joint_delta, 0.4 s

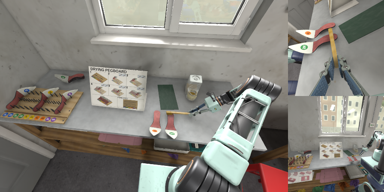R joints 37 75 3 64 29 82 45, 491 -145 40, -14 75 -64, 98 1 -21, 13. Torso joints 402. Base. Head 6 49. Camera -2 143 756, 66 7 -75, 10 -99 0

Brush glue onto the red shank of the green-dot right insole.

R515526491441490536500496 B500500500 E499500
